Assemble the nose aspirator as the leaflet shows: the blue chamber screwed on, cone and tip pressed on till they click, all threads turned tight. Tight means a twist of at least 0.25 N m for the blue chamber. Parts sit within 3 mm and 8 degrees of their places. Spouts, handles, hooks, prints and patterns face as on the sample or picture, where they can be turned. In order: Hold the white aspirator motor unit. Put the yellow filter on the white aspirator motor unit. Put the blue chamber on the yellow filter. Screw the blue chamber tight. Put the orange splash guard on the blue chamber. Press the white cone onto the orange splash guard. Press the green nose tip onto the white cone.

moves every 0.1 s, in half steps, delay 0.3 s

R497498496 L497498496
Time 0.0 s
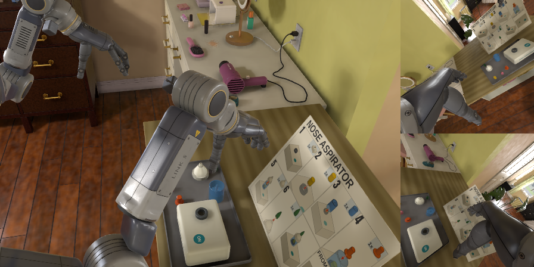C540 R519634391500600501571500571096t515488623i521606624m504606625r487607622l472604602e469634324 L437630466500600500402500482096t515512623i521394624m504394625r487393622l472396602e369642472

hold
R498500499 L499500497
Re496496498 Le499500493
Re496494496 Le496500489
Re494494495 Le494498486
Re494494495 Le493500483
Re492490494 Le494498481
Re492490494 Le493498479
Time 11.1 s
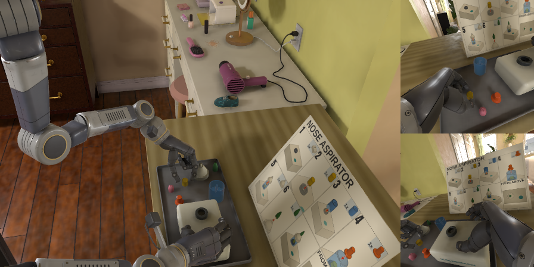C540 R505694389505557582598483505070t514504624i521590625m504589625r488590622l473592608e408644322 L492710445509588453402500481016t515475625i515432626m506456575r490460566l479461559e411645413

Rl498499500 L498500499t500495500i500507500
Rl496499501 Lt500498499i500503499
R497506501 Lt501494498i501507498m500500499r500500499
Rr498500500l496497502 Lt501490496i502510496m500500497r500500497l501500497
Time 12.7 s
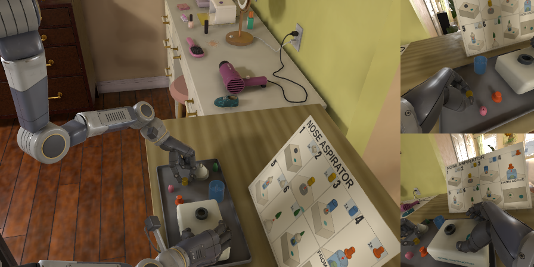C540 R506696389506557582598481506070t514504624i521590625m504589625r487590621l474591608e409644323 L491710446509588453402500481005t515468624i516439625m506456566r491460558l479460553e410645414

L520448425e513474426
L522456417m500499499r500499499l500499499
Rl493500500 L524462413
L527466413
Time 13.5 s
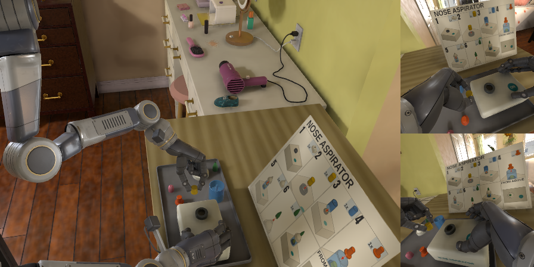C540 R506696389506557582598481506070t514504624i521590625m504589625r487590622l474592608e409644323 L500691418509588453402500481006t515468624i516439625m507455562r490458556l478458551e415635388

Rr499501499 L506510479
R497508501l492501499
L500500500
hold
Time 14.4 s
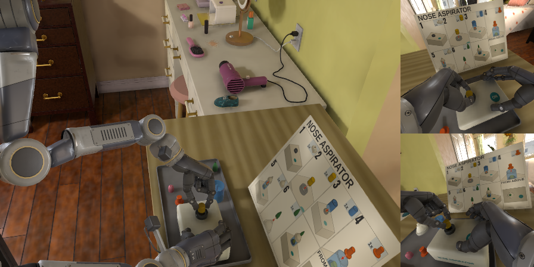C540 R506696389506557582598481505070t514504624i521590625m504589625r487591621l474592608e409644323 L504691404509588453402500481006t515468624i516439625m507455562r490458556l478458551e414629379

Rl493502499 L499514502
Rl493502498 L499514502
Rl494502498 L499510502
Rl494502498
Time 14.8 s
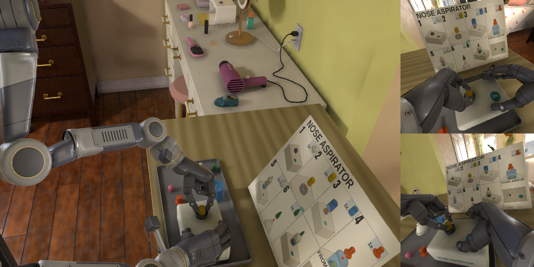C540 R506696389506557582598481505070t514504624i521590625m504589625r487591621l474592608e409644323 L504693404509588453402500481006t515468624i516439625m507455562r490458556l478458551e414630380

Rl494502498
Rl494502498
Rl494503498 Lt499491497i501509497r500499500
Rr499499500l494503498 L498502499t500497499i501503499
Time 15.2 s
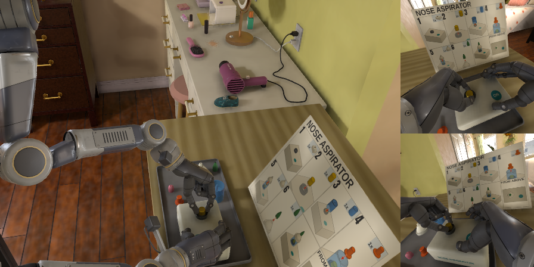C540 R506696389506557582598481505070t514504624i521590625m504589625r488591622l475592608e409644323 L504695404509588453402500481006t516468624i516439625m507455562r490458556l478458551e414631381

Rl495503498 L498500499t500501500i500499500r500501500
Rl495504497 Lt500502500i500498500r500501500
Rl495504497 L500500500t500503500i499497500
Rr499498500l495504497 Lt500503500
Rl494504497 Li500497500
Rl494504497 Lt500502500m500500502r500501504l500501501
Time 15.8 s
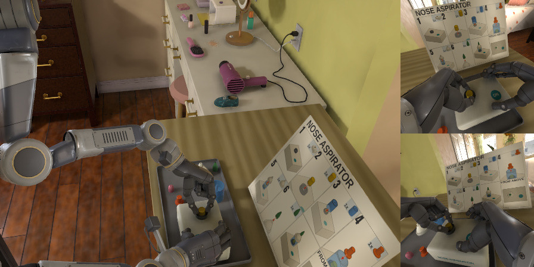C540 R506696389506557582598481505070t514504624i521590625m504589625r488591622l475592608e409644323 L504695404509588453402500481008t516469624i516437625m507455562r490458556l478458551e414631381

Rl494505497 L499492502i500499500m500502507l501502505
Rr499497500l494505497 L502478505504498500500t499501500m500501508r500501507l500502504
Rl494505497 L507472517512498504500t499507500i499493500m500501504
Rl495505497 L517482538521496506500t499515500i499485500m500502504r500500504l501502503
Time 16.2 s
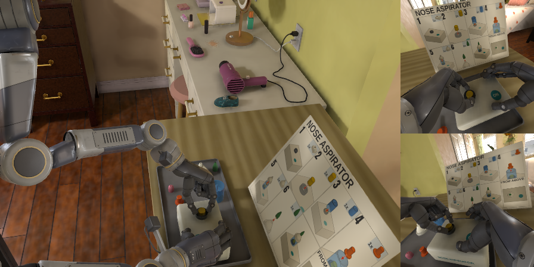C540 R506696389506557582598481505070t514504624i521590625m504589625r488591621l475593608e409644323 L504695404509588453402500481012t516472624i515434625m507455562r490459557l478458551e414631381

Rl495505497 L525496557529494508500i500486500m500501504
Rr498496500l495505497 L528508564532492507500m500500505r500500502l501501503
R498506499501500503500l494505497 L528514564534492508500r500500502
Rr498496500l494505497 L528516564534494508500
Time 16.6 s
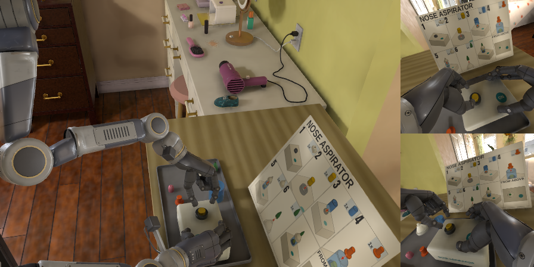C540 R505696389506557582598481505070t514504624i521590625m504589625r488592621l474594607e409644323 L506691409508592461402499479021t515478624i515428625m507457570r490460563l478461555e416629380

Rl495504497 L526516558532494507500l500499501
Rr499495501l495504497 L519516546527494505500
Rl495504497 L512512529517496502500l500499501
Rl495504497 L504506513508498502500
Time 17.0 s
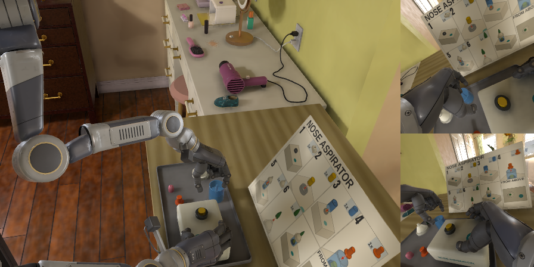C540 R506696389506556582598481505070t514504624i521590625m504589625r488591621l474594607e409644323 L512694424503599486404499474034t515487624i515419625m507457574r490460566l479462558e424629382

Rl495504497
R497508501l495504497
Rr498495500l495504497
Rl495504497
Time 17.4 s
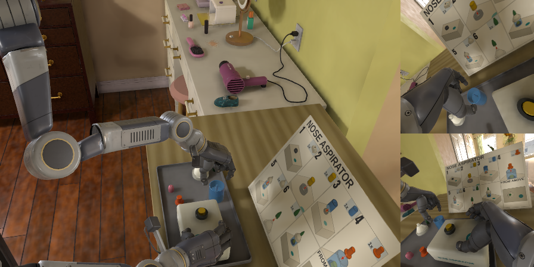C540 R506696389507556582598481505070t514504624i521590625m504589625r488591622l474594607e409644323 L515696432500600500404500470035t515488624i515419625m507457574r490460566l479461559e429628383

Rl495504497
Rl495504497
Rl495504497
Rl495504497 L497502501
Rl495504497
Rl495503497
hold
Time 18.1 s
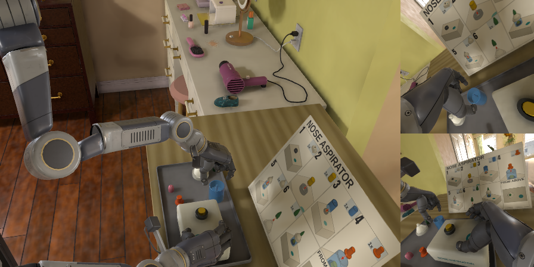C540 R506696389507556582598481505070t514504624i521590625m504589625r488590621l473594607e409644323 L515696432500600500404500470035t515488624i515419625m507457574r490460566l479461559e429628383

hold
Rl496501499 L500498500e487512512
Rl497500501 Le470532532
Le461542545
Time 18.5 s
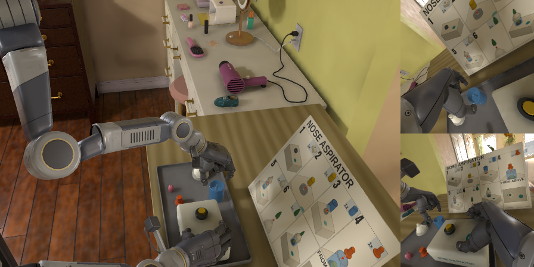C540 R506696389507556582598481505070t514504624i521590625m504589625r488590621l473596606e409644323 L515697432500600500404500470035t515488624i515419625m507457574r490460566l479461559e429629383

Rl497499501 Le462540552
Rl497498501 Le466536557
Rl497497502 L500500500e470532559
Rr498496501l497497502 Le474528559
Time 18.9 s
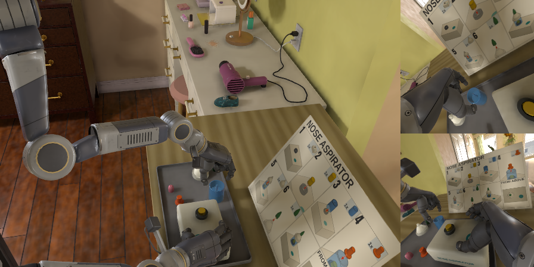C540 R506696389507556582598481505070t514504624i521590625m504589625r488590621l472597605e409644323 L515697432500600500404500470035t515488624i515419625m507457574r490460566l479461559e423634389

Rl497496502 Le478524556
Le480520553
Rr498497500l497496501 Le484514548
Rl497495501
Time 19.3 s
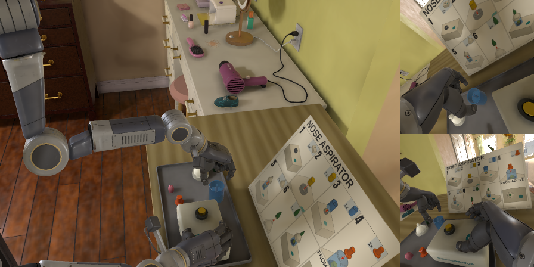C540 R506696389507557582598481505070t514504624i521590625m504589625r488589622l472596606e410644323 L515697432500600500404500470035t515488624i515419625m507457574r490460566l479461559e417641401

Rr498498500
Rl498494502
Rr498499500l498493502
Rl498491503
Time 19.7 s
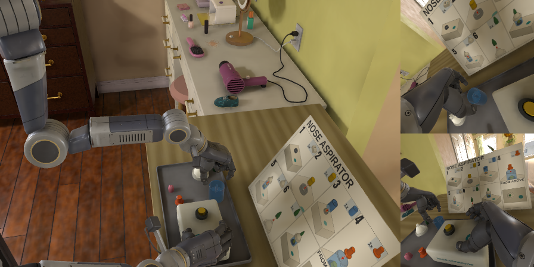C540 R506696389507557582598480505070t514504624i521590625m504589625r488588622l472595606e410644323 L515697432500600500404500470035t515488624i515419625m507457574r490460566l479461559e414644411

Rr498500500l498490503 L497500501
Rl498488504 L497510501
Rr498501500l497487504 L497522501501500498500
Rl497486504 L497528501
Rr498502499l497486503 L498528499
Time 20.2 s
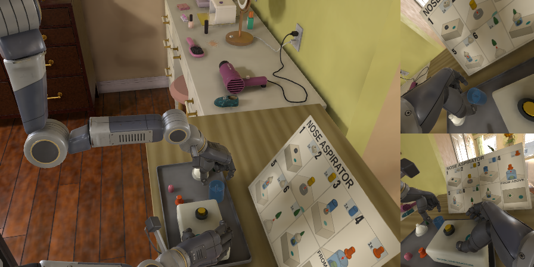C540 R506696388507557582598480505070t514504624i521590625m504589625r487588622l473593607e410644323 L515697432500600500404500470035t515488624i515419625m507457574r490460566l479461559e414644411

Rl497486503 L500520500
Rr499502499l498487503 L500512500t500497500i500503500
Rr500502500 L498506499t500495500i500505500
Rl498487502 L498502499i500505500
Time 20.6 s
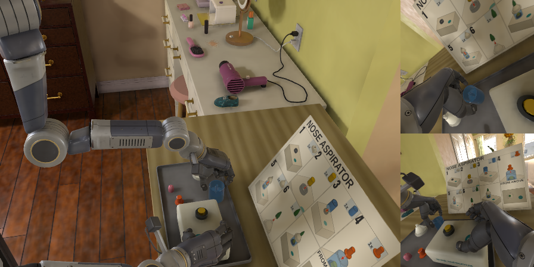C540 R507696388507557582598480505070t514504624i521590625m504589625r486589621l475589609e410644323 L515703432500600500404500470035t515488624i515419625m507457574r490460566l479461559e413645411

Lt500496500i500505500
Rr500501501l497488502 Lt500496500i500505500
Rr501501501 Li500505500
Lt500498500i500503500
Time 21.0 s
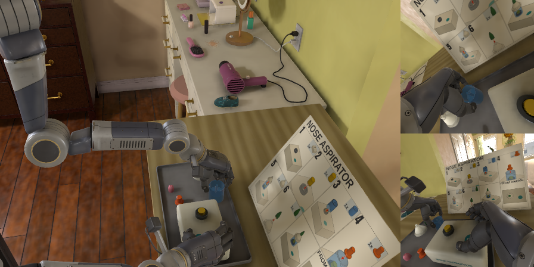C540 R507696388507557582598480505070t514504624i521590625m504589625r486590621l477585609e410644323 L515704432500600500404500470028t515483624i515423625m507457574r490460566l479461559e414645411

Lt501487498i501513497m500500498r500500498l500500499
Rr500499500 L497484501500496500500t502476495i503523494m500500497r500500497l500500497
Rl496490501 L497464501500490500500t503471493i504527492m500500497l501500497
L497448496500480500500t502472492m500500497r500500497
L496442491500470500500t502471491i503528491m500500497r500500497l501499498
L492442485500464500500t502471492m500500497l500500498
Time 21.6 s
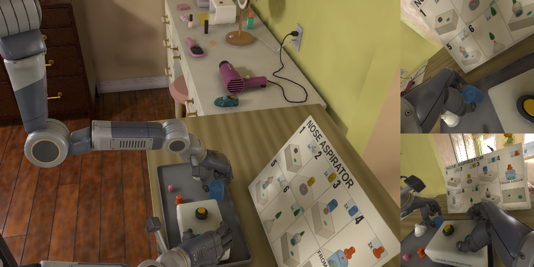C540 R507696388507557582598480505070t514504624i521590625m504589625r487591622l478584610e410644323 L515703432500600500405500469024t515481624i515427625m507457573r490460565l479461558e413645411

Rl496492502 L489444478500462500500m500500497r500500497l500500498
Rr500499499l495492502 L486448470500462500500m500500497l500500498
Rl496492502 L482454464500462500500t503471492m500500497r499500497l500499498
Rr500498499l495492501 L481462459500462500500
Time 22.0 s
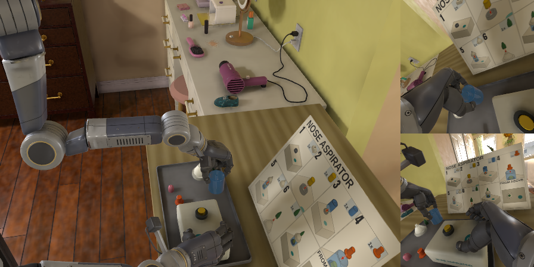C540 R507696388507557582598480505070t514504624i521590625m504589625r487591622l478582610e410644323 L514690429501600500415501447023t515480624i515427625m507457569r491460561l479460555e413643406

Rr500499500l496492501 L480470452499462502500m500500497r500499498l500499498
Rr500500501l495493501 L477478448499462502500
Rl496493501 L475486447500462500500
Rl495493501 L476494445500462500500m500499499r499499499l500499499
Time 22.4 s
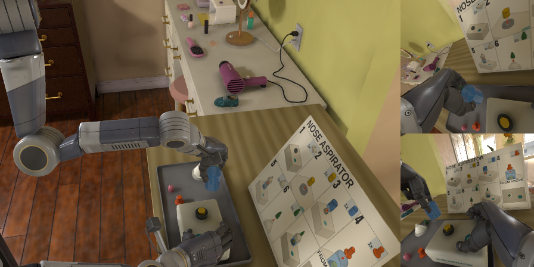C540 R506696388507557582598481505070t514504624i521590625m504589625r487590621l479583610e410644323 L511681422501600500431501427023t515481624i514427625m507457566r490460558l479460553e414641400

Rl496494501 L478502446499464502500
L482514457499470502500
L487522473500476500500m500499500r500498499
Rl495494501 L493518487500486500500e506490485
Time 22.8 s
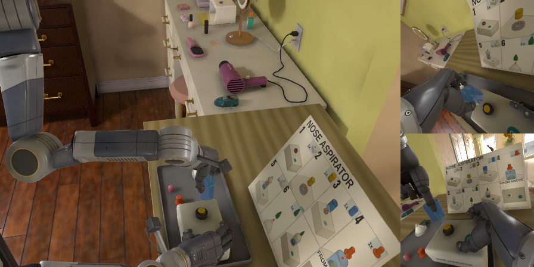C540 R506696388507557582598481505070t514504624i521590625m504589625r488590622l479582610e410644323 L506678410501600500455501411024t515481624i514427625m507456563r490459557l479459551e415637391

hold
hold
Rr499499500l495494502
hold
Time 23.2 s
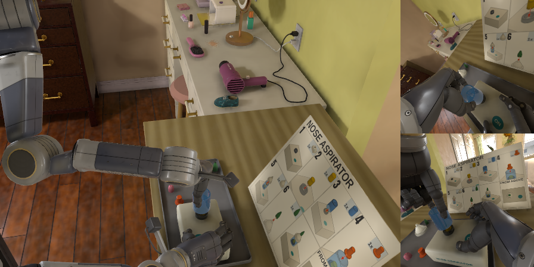C540 R506696388507557582598481505070t514504624i521590625m504589625r488591622l479582609e410644323 L504681404501600501472501404024t515481624i514427625m507455563r490457556l478458551e417634386

L499504502
L499512502
L499516502
Rl494495501 L499514502
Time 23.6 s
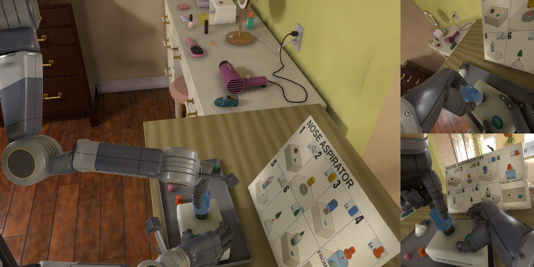C540 R506696388507557582598481505070t514504624i521590625m504589625r488591622l479582610e410644323 L504681403500600500472500404024t515481624i514427625m507455563r490457556l478458551e417634386

L499514502
Rl494496501 L499514502t502471492
Rl495497501 L499514502
Rr499498500 L499514502
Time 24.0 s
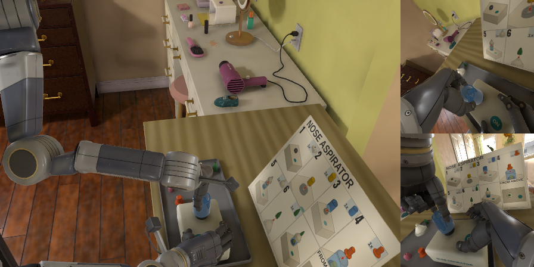C540 R506696388507557582598481505070t514504624i521590625m504589625r488591622l479582610e410644323 L504685404500600500472500404024t515481624i514427625m507455563r490457556l478458551e417634386

L499510502
hold
Rl495497501
hold
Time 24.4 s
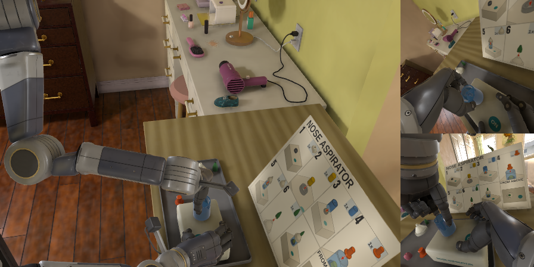C540 R506696388507557582598481505070t514504624i521590625m504589625r487591622l479583610e410644323 L504688404500600500472501404024t515481624i514427625m507455563r490457556l478458551e418634387

L497502501500502500500
Rr499497500 L497504501500536500500
Rl495498501 L497506501499582502500
Rr500496500 L496504503500606500500
L499502502500610500500
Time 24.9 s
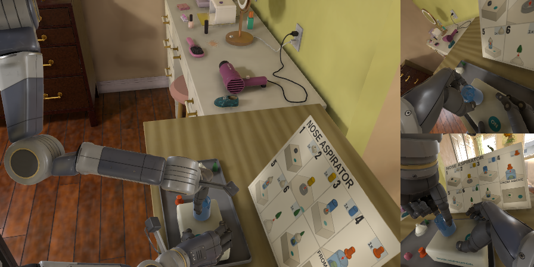C540 R506696388507557582598481505070t514504624i521590625m504589625r487591622l479583610e410644323 L504688404501600500472500404024t515480624i514427625m507455563r490457556l478458551e417635387

Rl494498500 L502502501500606500500t500471492e473532641
Rl494498500 L500502500500602500500
Rr499497500l494498500 L497502501500594500500
L497504501500582500500
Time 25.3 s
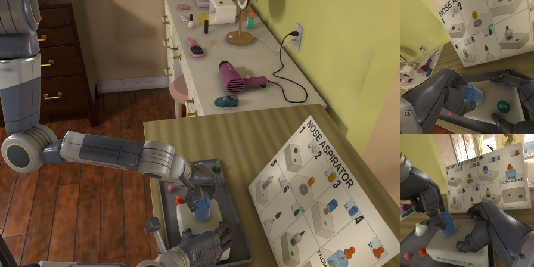C540 R506696388507557582598481505070t514504624i521590625m504589625r488590621l478584610e410644323 L504688404500600500412500453024t515481624i514427625m507455563r490457556l478458551e405646416

Rl494498501 L497504501500576500500
Rl494497502 L497504501500576500500
Rl494496502 L497504501500578500500e533498463
R495508502l494495502 L497504501500580500500
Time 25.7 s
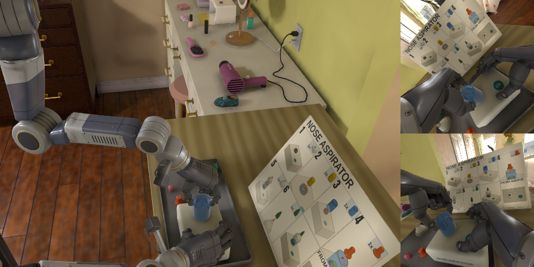C540 R506696388507557582598481505070t514504624i521590625m504589625r488590621l478584609e409644323 L504688403500600500401500511024t515480624i514427625m507455563r490457556l478458551e403646425

L499504502500586500500
Rr500498500 L497504501500596500500
Rr500499500l495495501 L497502501498604499500
L499502502499608502500
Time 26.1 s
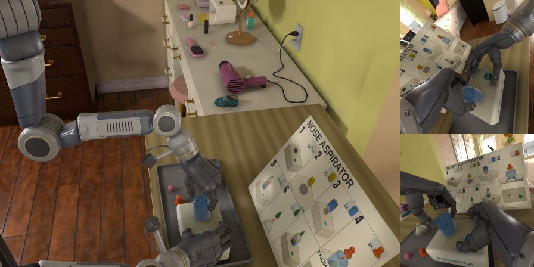C540 R506696388507557582598481505070t514504624i521590625m504589625r487589621l478584610e409644323 L504688403500600501423499563024t514480624i514427625m507455563r490457556l478458551e410646417

Rl495496501 L499502502500610500500
L497502501500612500500
Rr499500501 L497502501500612500500
Rr499501501 L499502502500612500500
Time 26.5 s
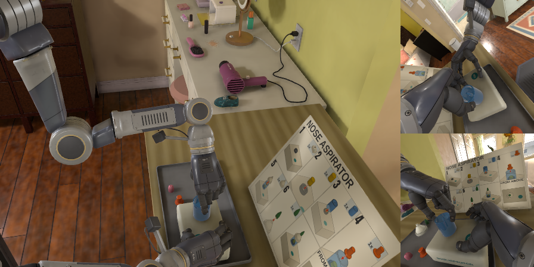C540 R506696388507557582598481505070t514504624i521590625m504589625r488589621l478583610e409644323 L504688403500600501487500599024t514480624i514427625m507455563r490457556l478458551e432640410

L499502502499592502500
L499500502499554502500
Rr499501500 L497500501500524500500t500485497i502515497
Lt501500500i500501500
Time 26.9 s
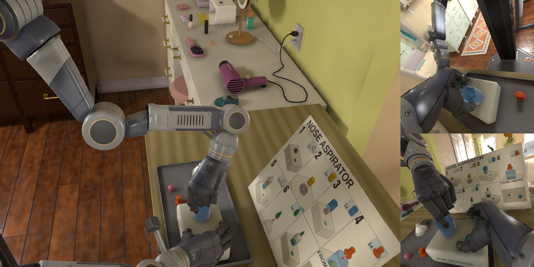C540 R506696388507557582598481505070t514504624i521590625m504589625r488589622l478583610e409644323 L504688404501600500565499576024t514480624i514427625m507455563r490457556l478458551e450632414

Rr499502500 L498500499500478500500t500502500i500499500
L500500500500432500500t500502500i500497500
L500500500500400500500t500503500i500496500e443536484
L498500499500392500500t501504500i500495500m500501503r500501502l500501501
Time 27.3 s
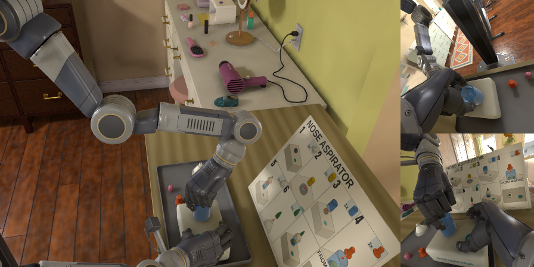C540 R506696388507557582598481505070t514504624i521590625m504589625r488589622l478583610e409644323 L504688404500600500582500557025t514481624i514427625m507455563r490457556l478458551e454629414

Rr499502500 L497500501500392500500t501503500i501497500m500501507r500500504l501503503
L499498502500390500500m500502507r500501504l501502505
Rr499502500 L499500502500390500500t501500500m500501507r500503504
L498500499500390500500m500500505r500503504l500500502e387530514
